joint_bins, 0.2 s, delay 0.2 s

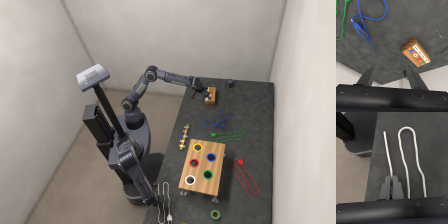R joints 59 30 -10 106 10 43 21, 225 -481 820, 3 34 -94, 100 -10 0, 4. L joints -18 45 -10 64 -34 58 53, 666 188 1056, 38 22 -90, -50 86 0, 64. Torso joints 537. Camera 518 -1100 2440, -9 65 -76, 99 -5 -15

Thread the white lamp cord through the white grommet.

116 103 124 131 116 144 136 0 128 128 128 128 128 128 128 149 128
